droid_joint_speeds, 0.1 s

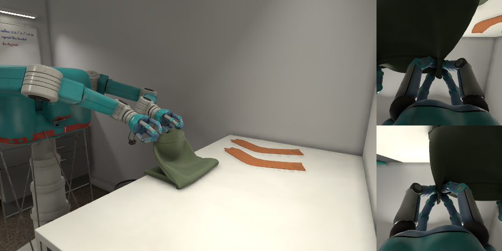R joints 95 18 -96 83 27 -86 67, 623 -29 958, 91 -20 -36, 40 64 66, 6, tips 0 -10 119, 11 0 119, 0 10 119, -9 0 119. L joints 66 41 -66 98 9 -57 32, 652 108 961, 91 -22 -35, -9 74 -67, 5, tips 0 9 120, 10 0 119, 0 -9 120, -6 0 118. Torso joints 403. Base. Camera 1013 -748 1177, -35 91 -21, 93 36 2

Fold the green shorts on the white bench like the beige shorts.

[-0.01, -0.03, 0.01, -0.13, 0.00, 0.09, -0.05, 1.00, 0.000, 0.000, 0.000, 0.000, 0.000, 0.000, 0.000, 0.000, 0.000, 0.000, 0.000, 0.000, 0.04, -0.04, 0.00, -0.15, 0.04, 0.10, -0.04, 1.00, 0.000, 0.000, 0.000, 0.000, 0.000, 0.000, 0.000, 0.000, 0.000, 0.000, 0.000, 0.000, 0.001, -0.030, 0.000, 0.00]
